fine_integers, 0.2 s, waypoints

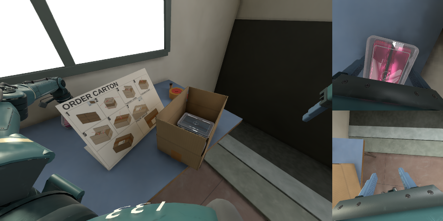R 501 -282 258, 33 -7 -94, -21 -98 0, 60. L 380 717 27, -1 0 -100, 52 85 0, 106. Base. Head 23 39. Camera 109 33 492, 72 30 -63, 39 -92 0
50144,-28217,25759,30467,-3266,5246,5983,38019,71676,2726,-8529,-30134,-25,10612,0,0,0,3978,6784

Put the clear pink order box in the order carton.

50137,-28220,25787,30469,-3267,5251,5983,38063,71643,5867,-8529,-30154,-30,10027,1,5,3,3950,6788
